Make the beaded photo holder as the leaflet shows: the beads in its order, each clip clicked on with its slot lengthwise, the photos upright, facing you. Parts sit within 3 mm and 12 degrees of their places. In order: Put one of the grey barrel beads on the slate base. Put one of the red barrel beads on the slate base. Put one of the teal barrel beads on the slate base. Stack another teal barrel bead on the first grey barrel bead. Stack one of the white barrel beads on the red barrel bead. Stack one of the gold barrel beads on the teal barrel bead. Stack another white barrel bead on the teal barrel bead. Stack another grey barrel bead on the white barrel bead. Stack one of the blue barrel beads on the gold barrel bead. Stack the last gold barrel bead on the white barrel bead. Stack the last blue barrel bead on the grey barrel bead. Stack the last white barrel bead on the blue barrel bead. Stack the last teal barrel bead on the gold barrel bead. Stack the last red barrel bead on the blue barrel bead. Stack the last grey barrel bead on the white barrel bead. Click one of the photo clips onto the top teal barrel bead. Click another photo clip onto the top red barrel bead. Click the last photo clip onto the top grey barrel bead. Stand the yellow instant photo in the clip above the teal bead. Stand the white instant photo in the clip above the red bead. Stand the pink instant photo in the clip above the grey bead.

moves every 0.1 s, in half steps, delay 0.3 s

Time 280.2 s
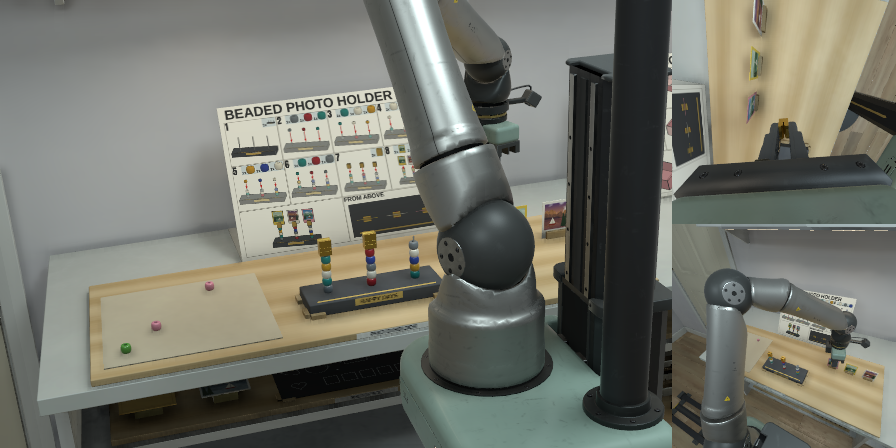C521 R551636625500600500546500411013e512529555

R420500451498516502500
R433504458500514500500e481492453
R450508467500512500500e483496466
R469514481500508500500
R486514491
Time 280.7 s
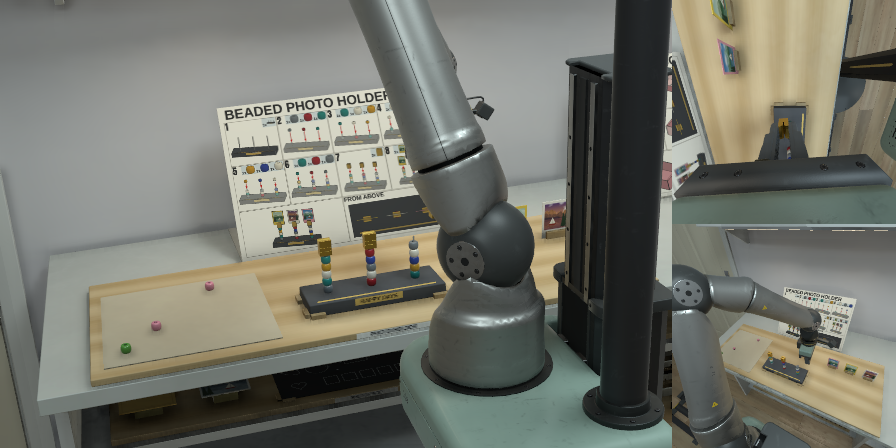C521 R529635611500600500530500405013e507524538

R495508497
R498502500
hold
R500500500
R500502500
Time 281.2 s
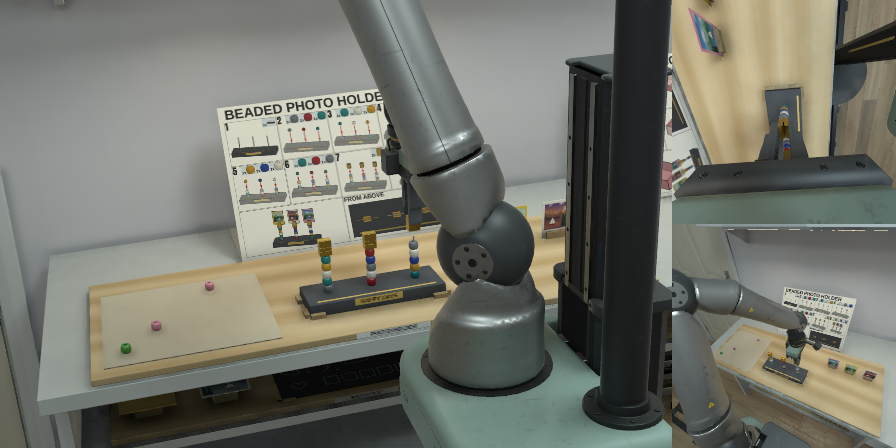C521 R523638607500600500525500403013e505525537

R500510500
R500518500
R500518500
R500514500
hold
hold
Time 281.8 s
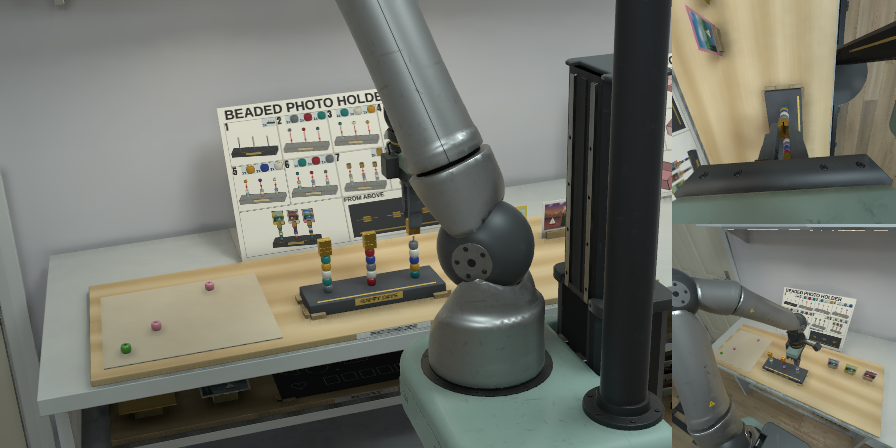C521 R523641607500600500525500403013e504526539

R500500500
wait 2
R500506500
R500512500
R500512500
R500516500
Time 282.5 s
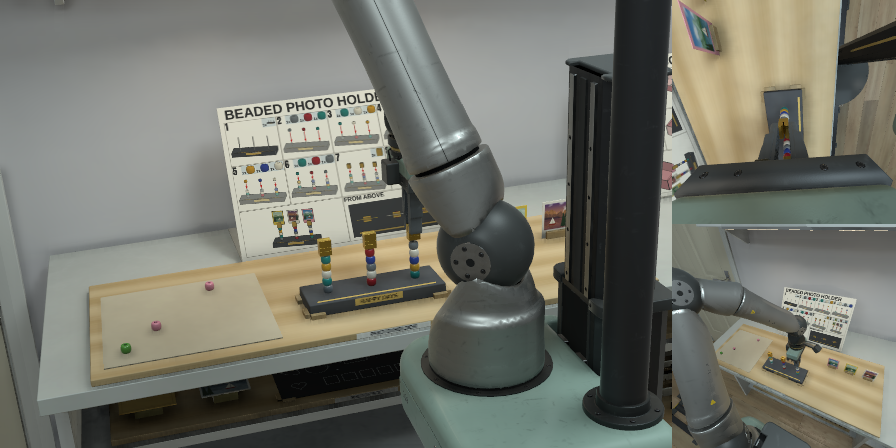C521 R523642607500600500525500403013e504526540

hold
hold
R500508500
R500500500
R500498500
hold
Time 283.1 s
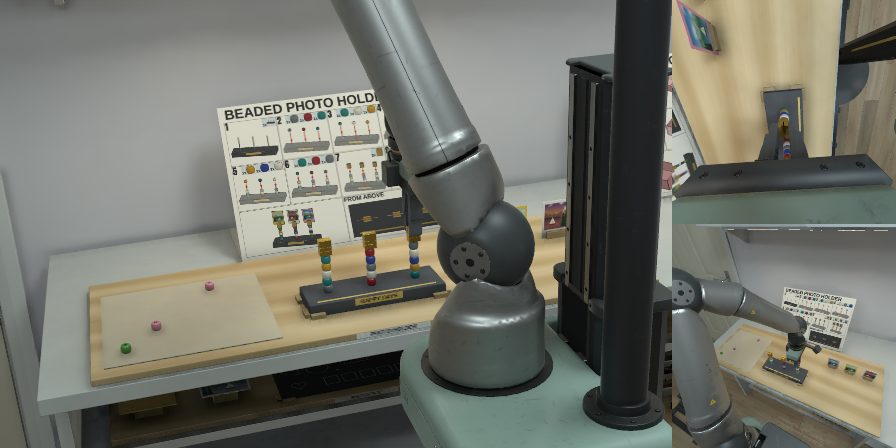C521 R523643607500600500525500403013e503526540

hold
R500498500500500500511
hold
hold
hold
R500494500
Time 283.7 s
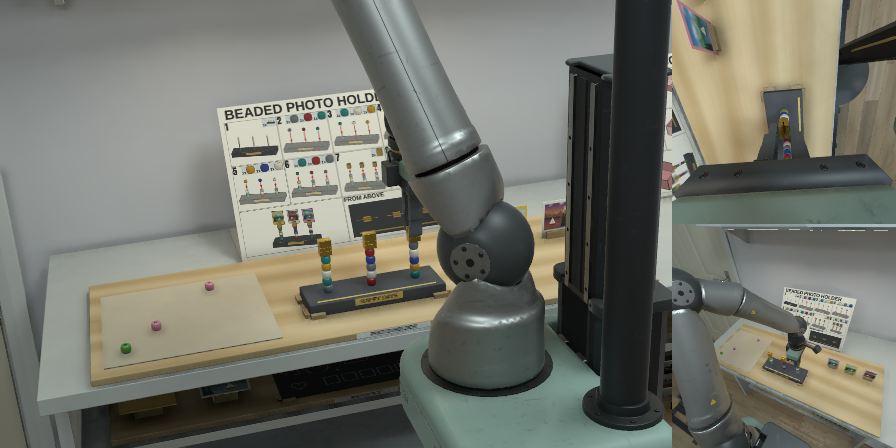C521 R523642607500600500525500403024e504526539

R500482500
R509470508
R522464521
R539472537
R561488553
R572500566
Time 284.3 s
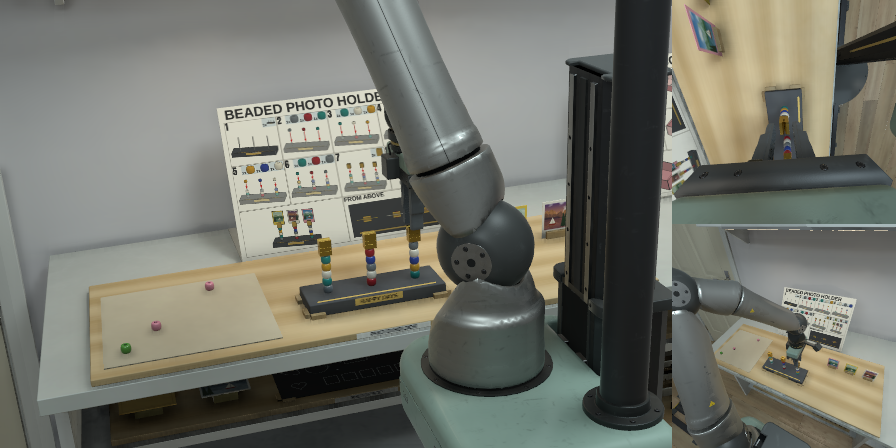C521 R524638608500600500525500403024e506525538

R574506568
R574508566
R574512568
R574514568
R574516568
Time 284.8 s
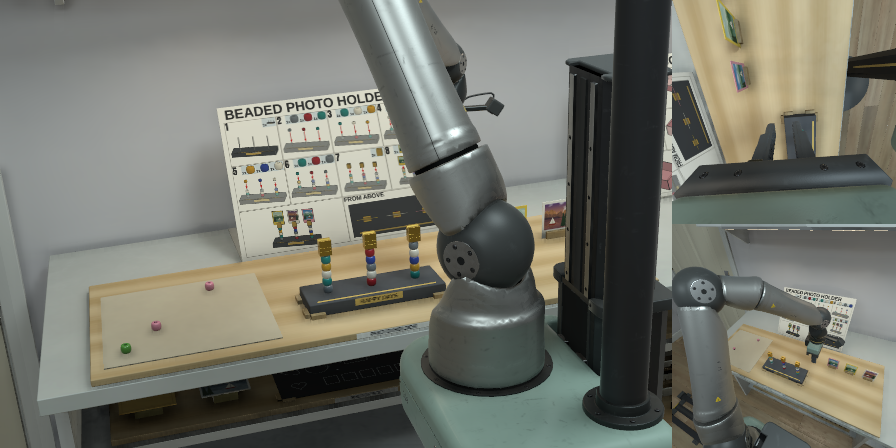C521 R541636624500600500525500403024e508532556

R572518566
R569520563
R559524553
R545528540
R527526526
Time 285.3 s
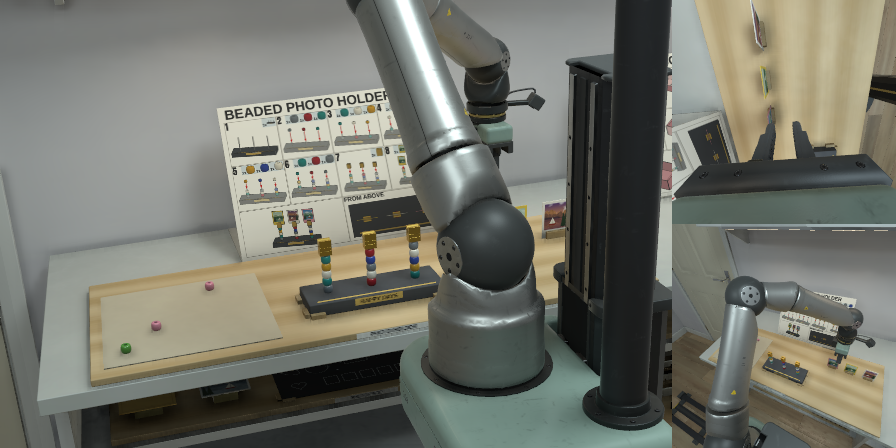C521 R562640642500600500525500403024e516544577

R514520513
R505514505
hold
hold
hold
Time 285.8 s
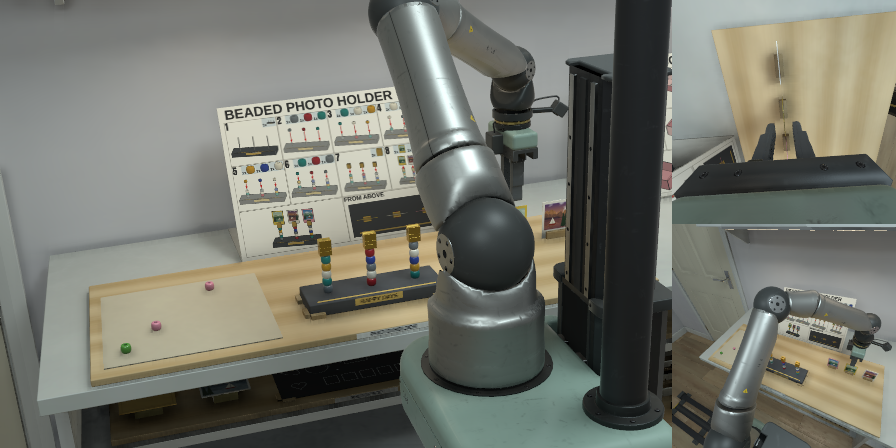C521 R571646650500600500525500403024e521551584

R500508500
R500518500
R500528500
R500534500500500500489
R500530498
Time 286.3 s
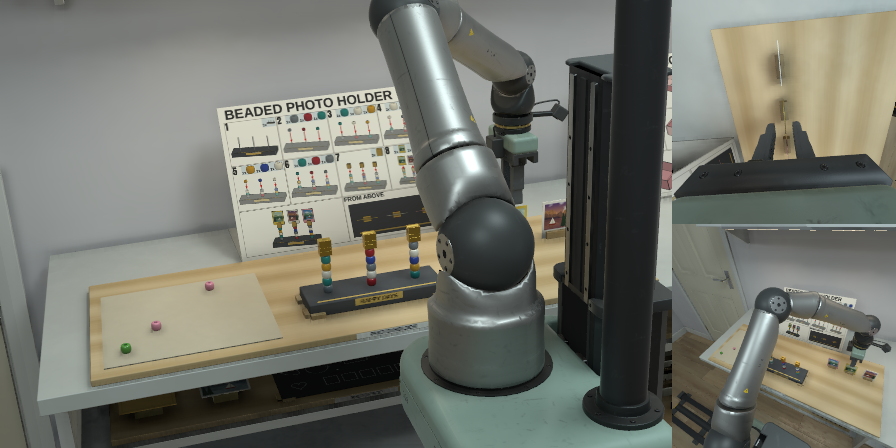C521 R571649650500600500525500403024e521551585

R500518500
R500508500
hold
hold
R500500500500500500487
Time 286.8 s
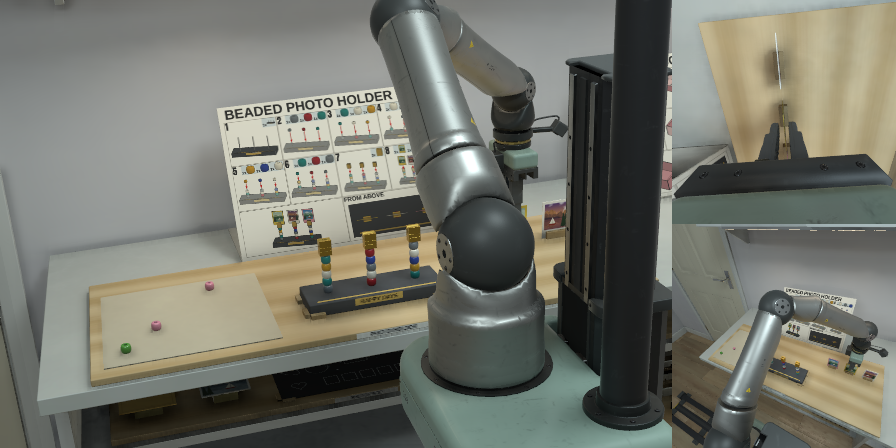C521 R571655650500600500525500403013e521554587

hold
hold
hold
R500486500
R498466500
R493440496
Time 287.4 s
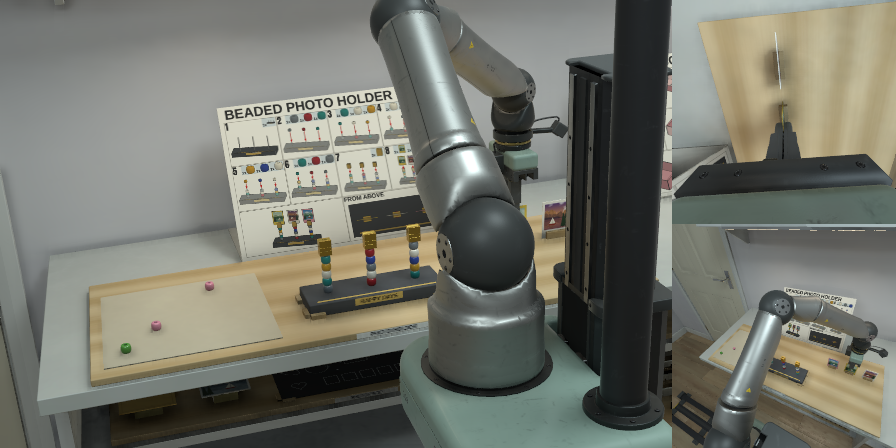C521 R571655650500600500525500403000e521554587

R486420491
R470414479
R450422467
R430444455e458454434
R417464448
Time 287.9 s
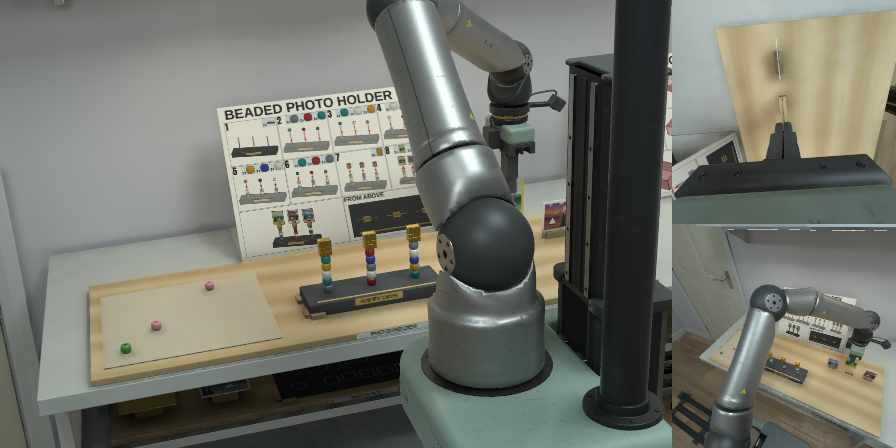C521 R567638648500600501525501403000e519545579

R409476445
R412480443
R410484443
R410484443
R410484443
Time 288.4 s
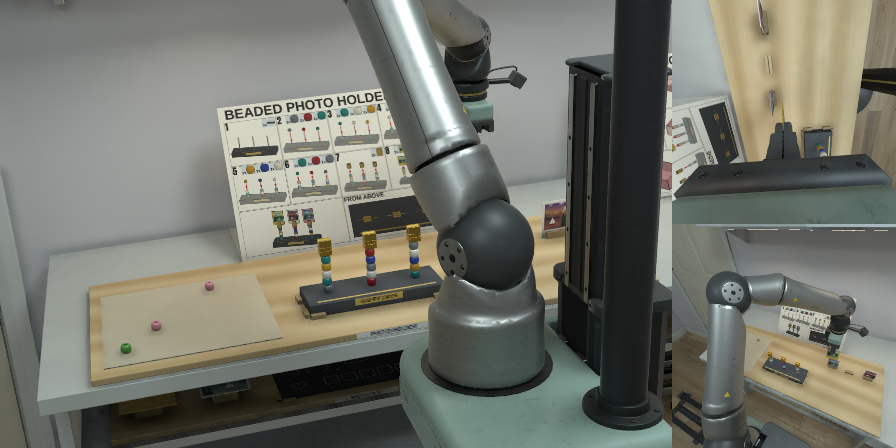C521 R545627634500600501525501403000e509533559

R410484443
R410486443
R410488443
R408490442
R408490442e500488443
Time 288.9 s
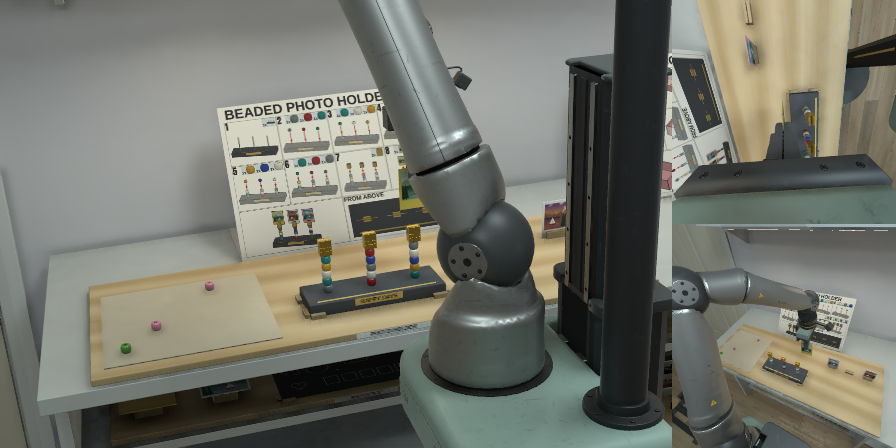C521 R520623618500600501525501403000e506525538

R412492443
R415494446
R430500455
R444506466
R466510479
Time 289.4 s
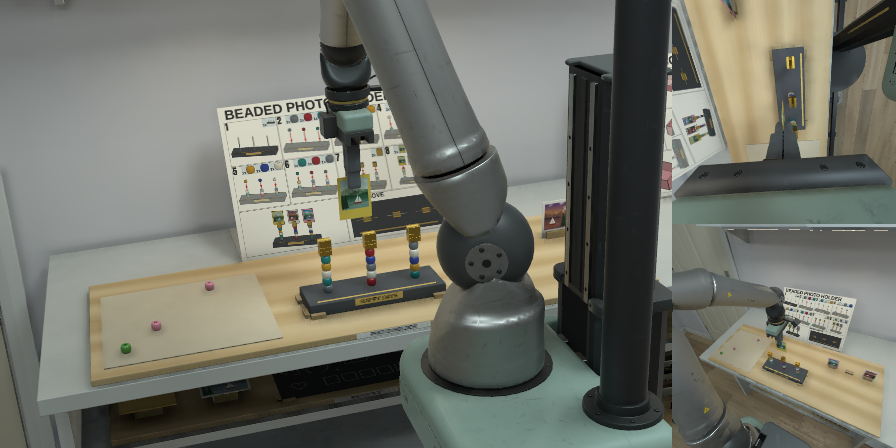C521 R495621603500600501525501403000e506521523

R482512488
R493510496
R498504500
hold
hold
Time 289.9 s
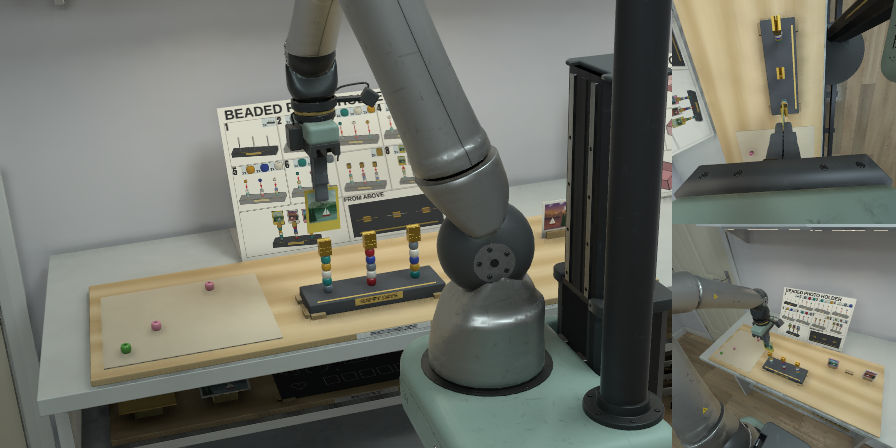C521 R486623597500600500525500403000e505522520

R500510500
R502520500
R500522500
R500520500
R500518500
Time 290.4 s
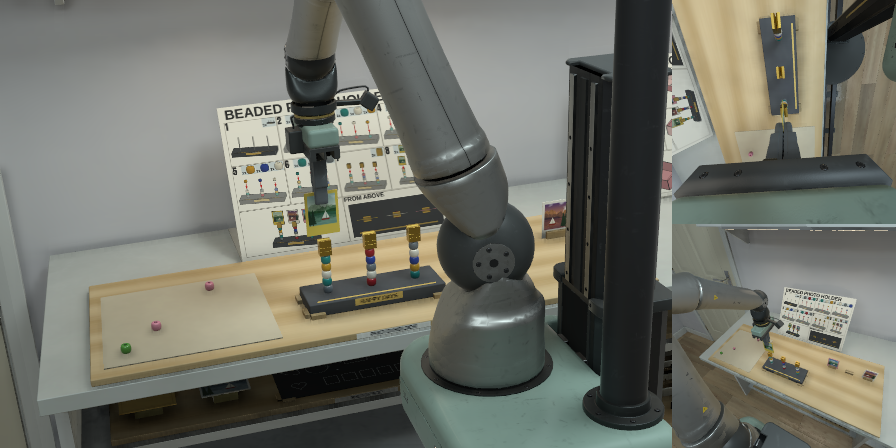C521 R486625598500600500525500403000e503522520

R500514500
R500508500
hold
hold
R500500500
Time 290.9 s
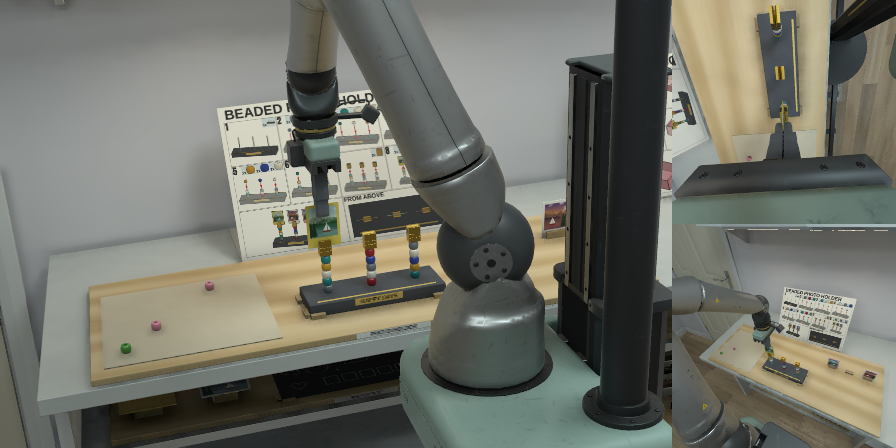C521 R486629598500600500525500403000e501523522

hold
hold
hold
R500500500500500500522
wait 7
R500496500
R502482500
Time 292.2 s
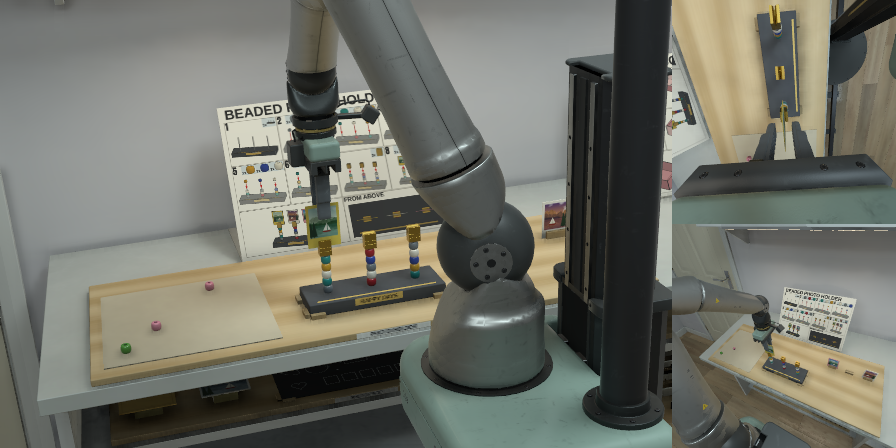C521 R486629598500600500525500403022e501523522

R509468504
R524460513
R547464528
R573482542
R590500551
R595512554
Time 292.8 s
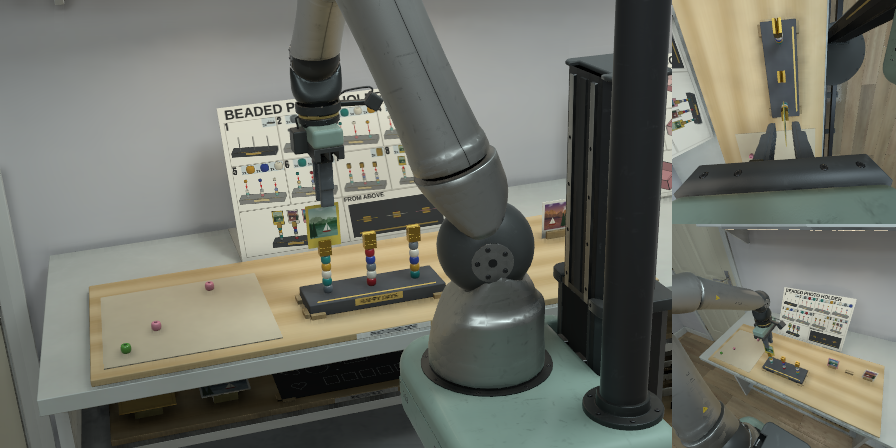C521 R490622600500600500526500403022e507521521

R597516553
R595518552
R595518554
R595520554
R595520554
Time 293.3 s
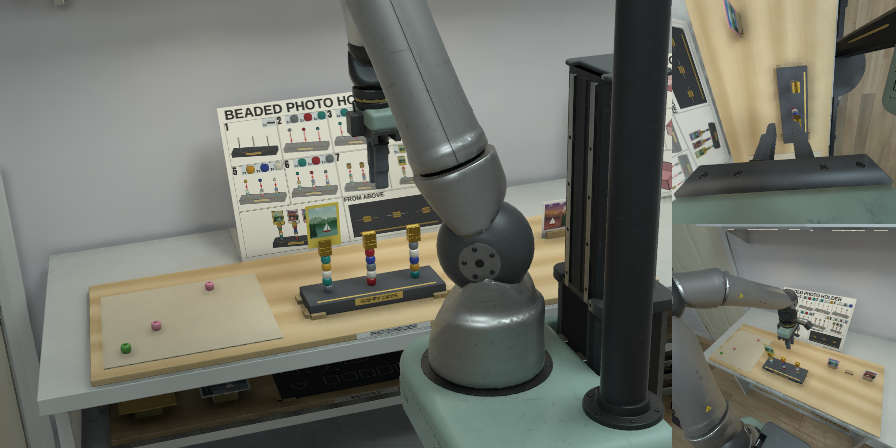C521 R512623612500600500525500403022e507523532

R595520552
R595522552
R595522554
R593524554
R595524552
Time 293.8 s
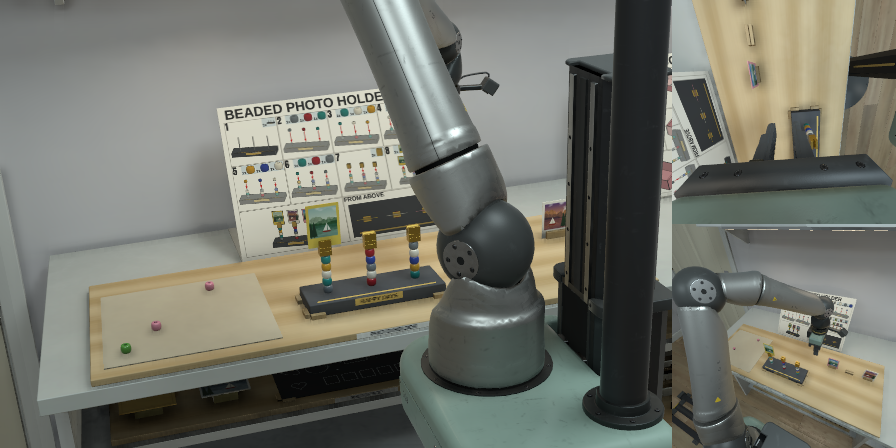C521 R542629628500600500525500403022e509531556

R595524552
R593526552
R593528554
R592528551
R583528546
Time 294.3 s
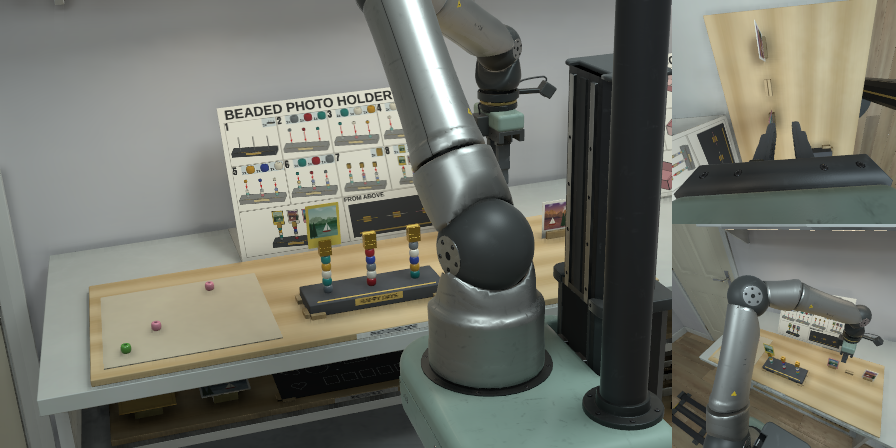C521 R568636642500600500525500403022e520543577

R566528536
R545530528
R523526515
R509518506
R502508500
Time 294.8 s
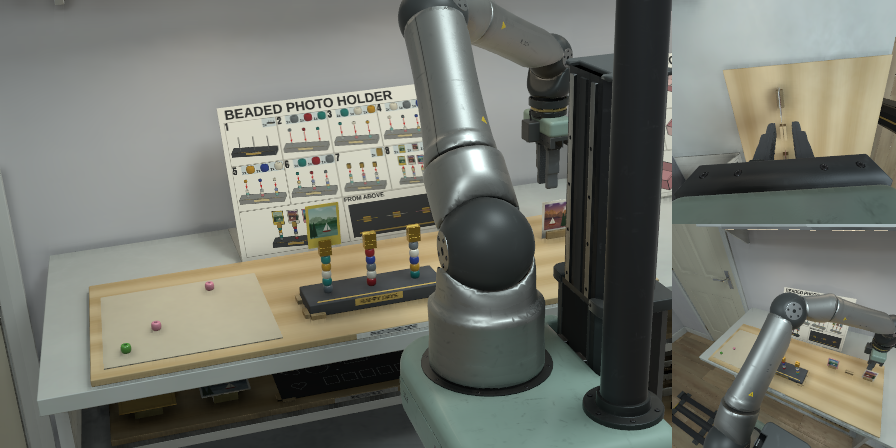C521 R590643654500600500525500403022e535556591

hold
hold
hold
hold
hold
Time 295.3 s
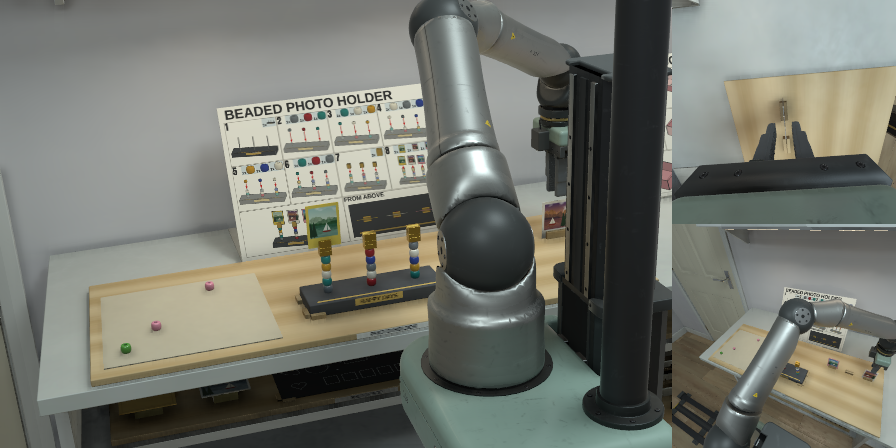C521 R592647656500600500525500403022e535558592

R498500500
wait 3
R500508500
R500518500
R500528500
R500534500500500500491
R500530500
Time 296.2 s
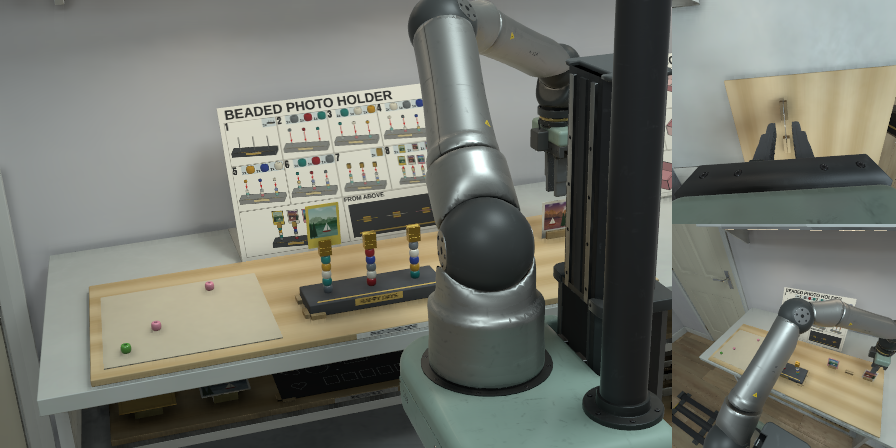C521 R591648656500600500525500403022e535558592

R500518500
R500506500
R500502500
R500500500500500500487
R500500500
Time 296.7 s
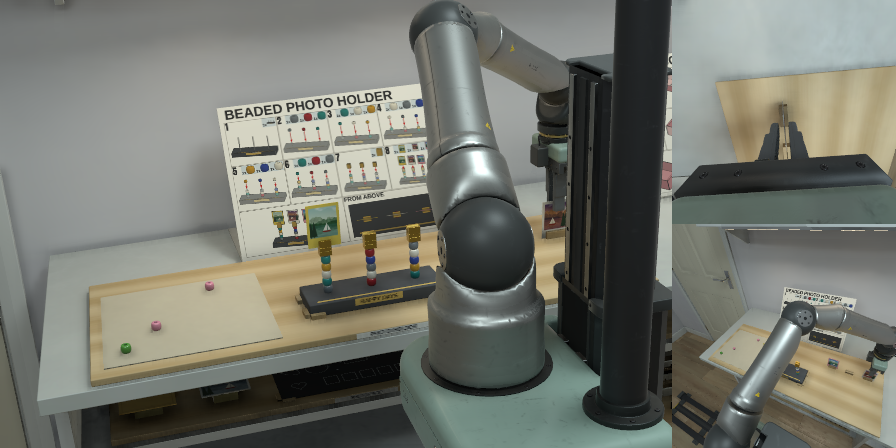C521 R591655656500600500525500403013e536561594

hold
hold
R500486500
R498470500
R487452493e483478484
R473442482
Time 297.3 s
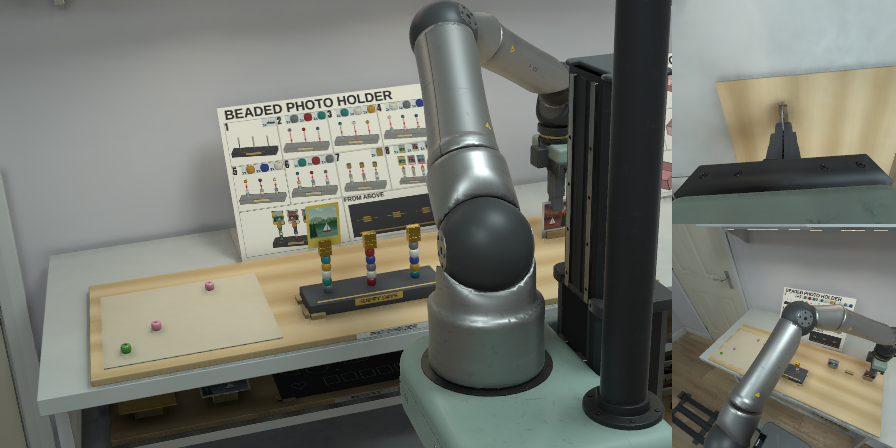C521 R591655656500600500525500403000e536560593

R448446467
R428458455
R415466448
R413468445
R413468445
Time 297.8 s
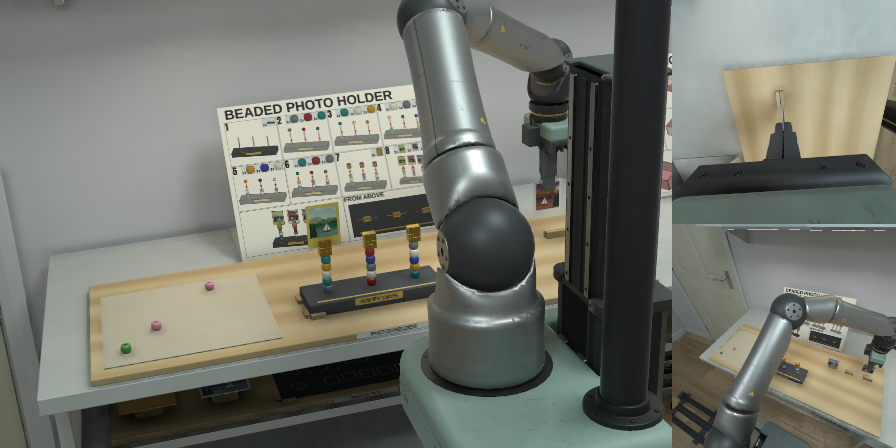C521 R583641650500600501525501403000e526549584

R413470445
R413472445
R411472445
R413472445
R411474445
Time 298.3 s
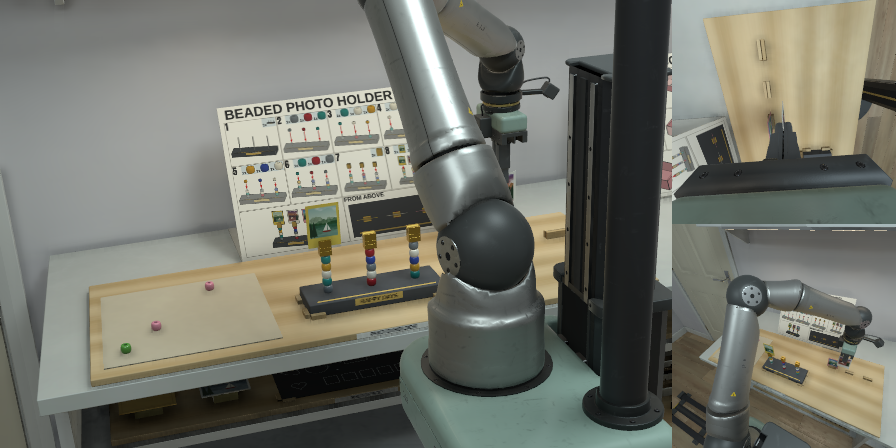C521 R559633636500600501525501403000e513535564

R411476445e481470423
R411476445
R411478445
R413480445
R415482448
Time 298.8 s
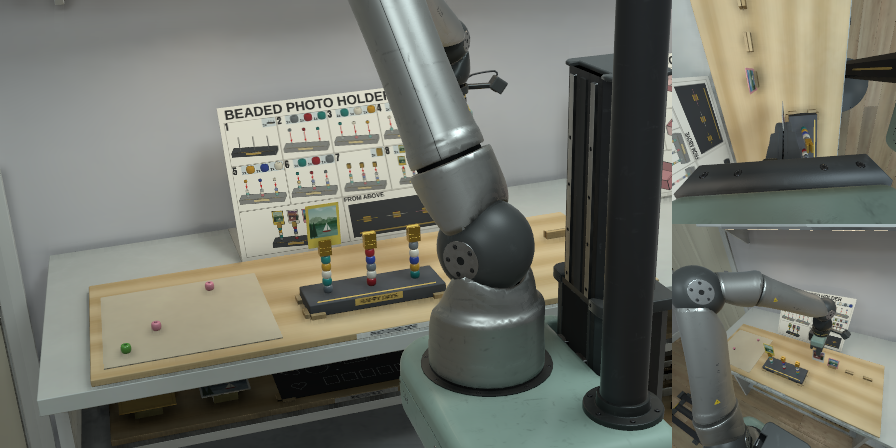C521 R534626621500600501525501403000e508525542

R419486449
R429494457
R446504466
R465510481
R482512488
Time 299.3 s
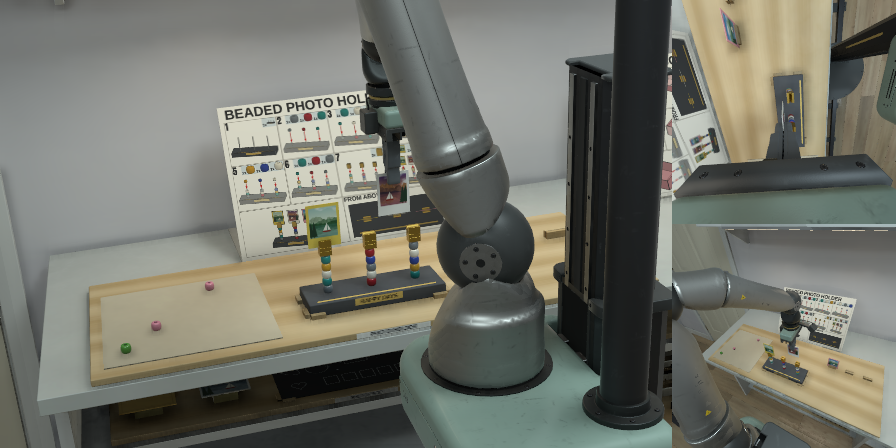C521 R511621606500600500525500403000e512520525

R493510494
hold
hold
hold
R500508502
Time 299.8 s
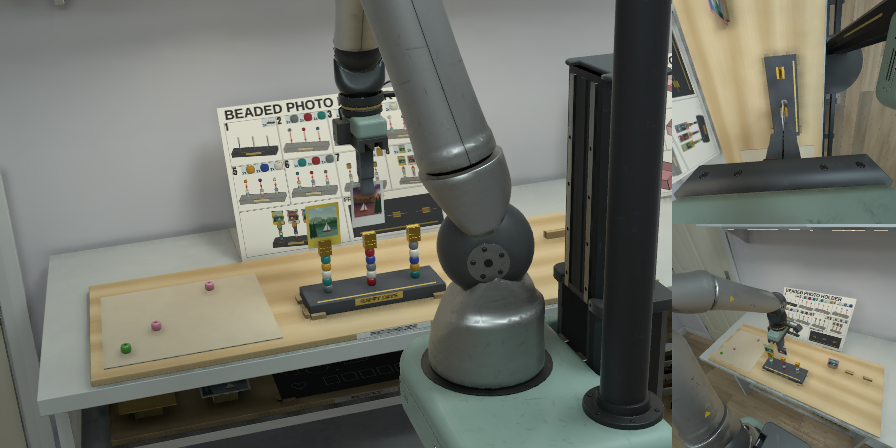C521 R504623602500600500525500403000e511520524

R500518502
R502522500
R500520498
R500518500
R500516500
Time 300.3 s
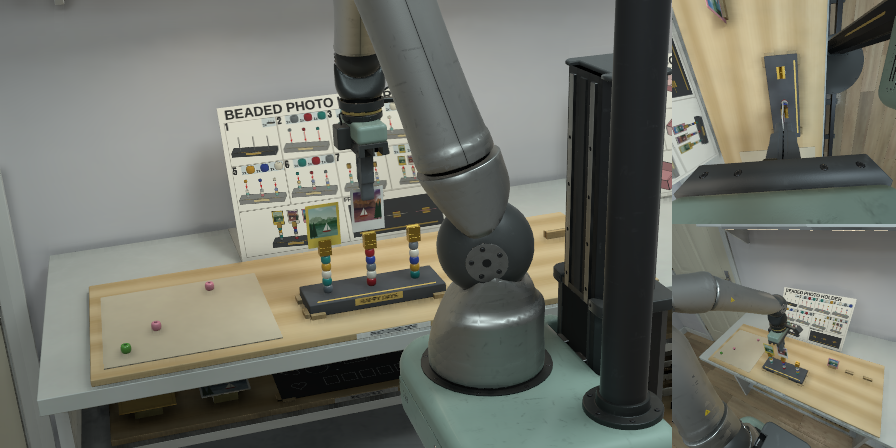C521 R504626602500600500525500403000e509521525

hold
R500502500
hold
hold
R500500500
hold
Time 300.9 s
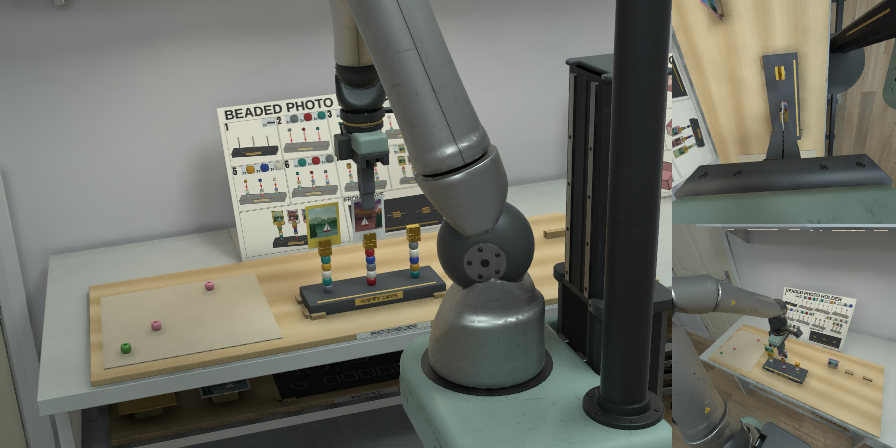C521 R504629602500600500525500403000e507522526

hold
hold
R500500500500500500522
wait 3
R500496500
R500484500
R505470505
R517458518
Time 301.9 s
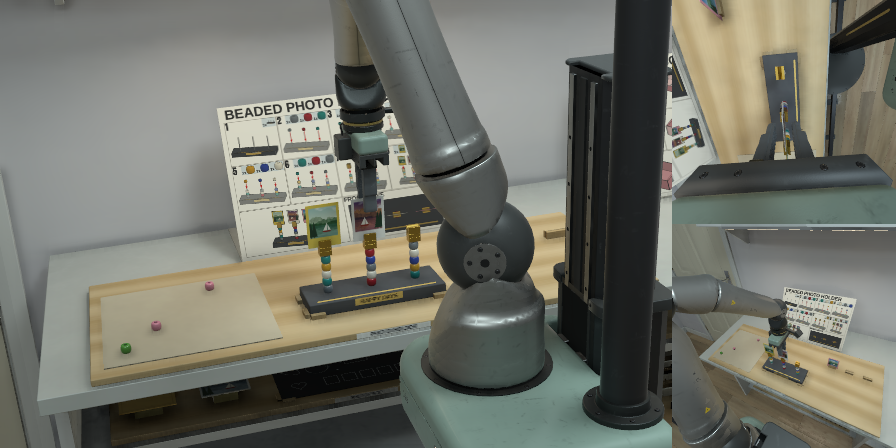C521 R504629602500600500525500403022e507521526

R534460534
R557480552
R570504565
R573524570
R572534568
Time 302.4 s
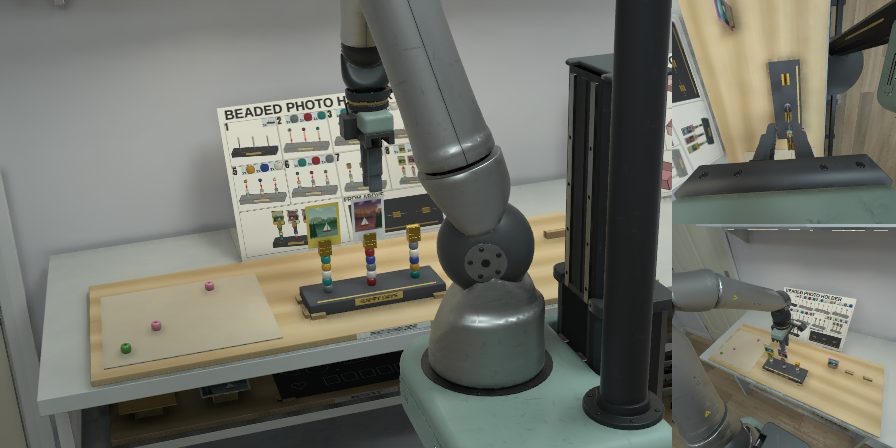C521 R508621606500600500525500403022e511520526

R572540568
R570542567
R570546565
R569548563
R565546560
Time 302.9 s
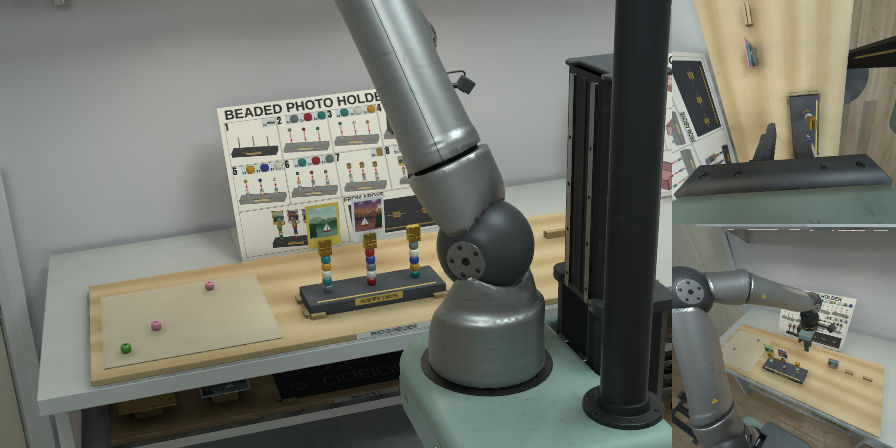C521 R530628626500600500525500403022e504531552

R558546555
R545544542
R527538528
R514528513
R505520505
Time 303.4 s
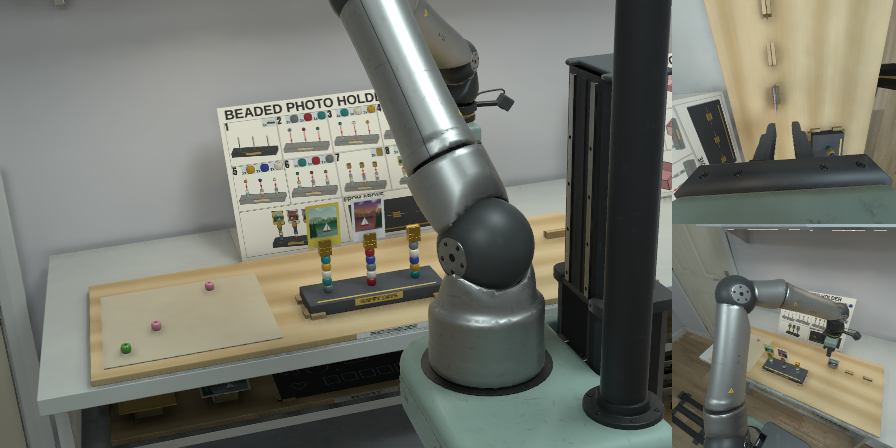C521 R548641642500600499525500403022e509543573

hold
hold
hold
R500508500
R500518500
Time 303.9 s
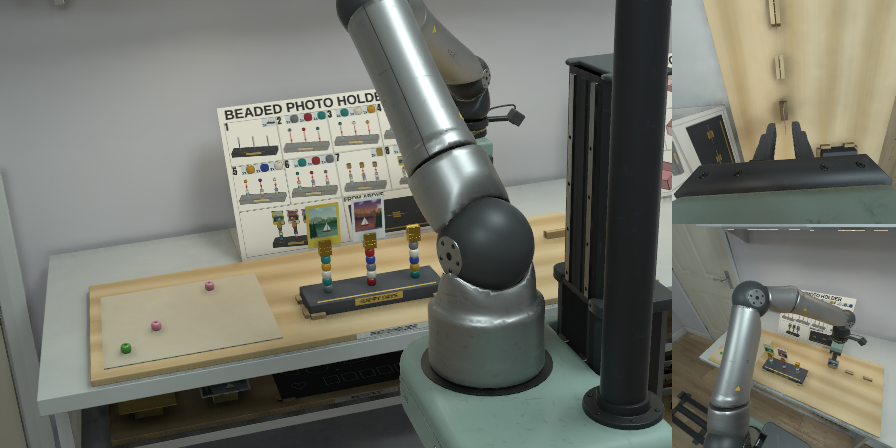C521 R550647645500600500525500403022e510546576

R500528500
R500534500500500500491
R500528500
R500518500
R500508500
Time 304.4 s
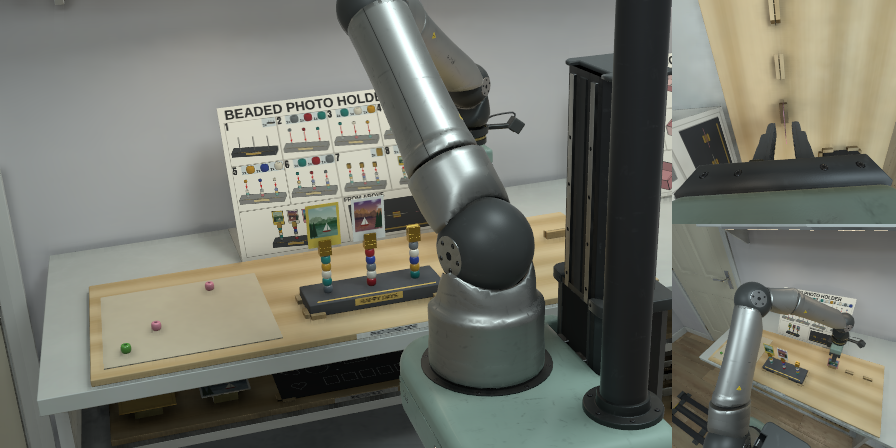C521 R550652645500600500525500403013e510548578

hold
hold
R500500500500500500487
hold
hold
hold
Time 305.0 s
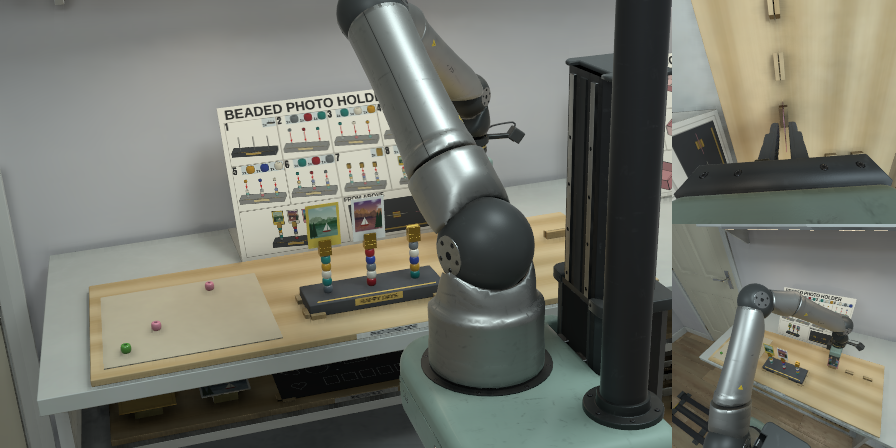C521 R550655645500600500525500403013e510549579

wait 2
R500488500
R498472500
R493450493
R488434481
R474434460
